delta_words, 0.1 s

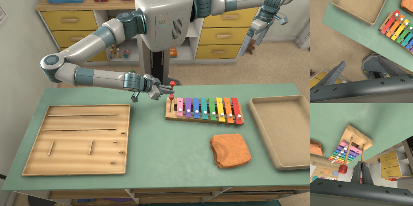R 75 737 587, 70 64 32, -42 0 91, 7. L 509 631 800, 0 100 0, -79 0 -61, 128. Base. Camera 1658, -1 82 57, 100 1 0

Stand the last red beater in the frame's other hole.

R left 1 down 7 close 7 L right 0 tipaway 0 B500500500
